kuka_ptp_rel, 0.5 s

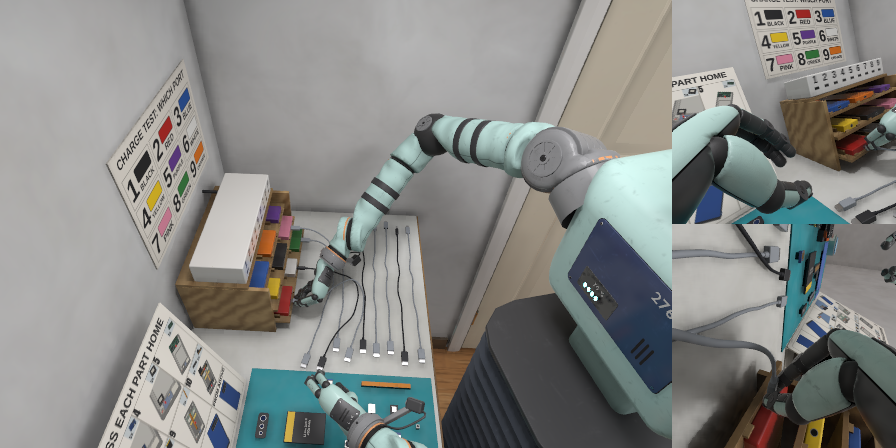R joints 28 70 -66 90 54 9 -53, 480 -351 49, 74 -16 -65, 22 98 1, 0, tips 13 33 104, 14 47 106, 5 37 55. L joints 44 28 -66 91 12 -13 80, 450 -99 142, 3 -72 -69, -78 42 -47, 26, tips 13 -20 104, 18 -58 105, 4 -58 105. Torso joints 325. Base. Camera 505 225 875, -14 -69 -71, -98 19 0

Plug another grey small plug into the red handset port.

R: PTP_REL {A1 1.45, A2 -0.20, A3 -1.47, A4 -0.92, A5 -0.47, A6 0.54, A7 0.95}
R: SET_thumb({thumb_x 0.6, thumb_y 3.4, thumb_z -0.9})
R: SET_index({index_x 0.4, index_y -2.9, index_z -1.5})
R: SET_middle({middle_x 0.0, middle_y 1.0, middle_z -1.0})
L: PTP_REL {A1 0.03, A2 -0.01, A3 -0.02, A4 -0.06, A5 0.01, A6 0.04, A7 0.00}
L: GRIP(26.1)
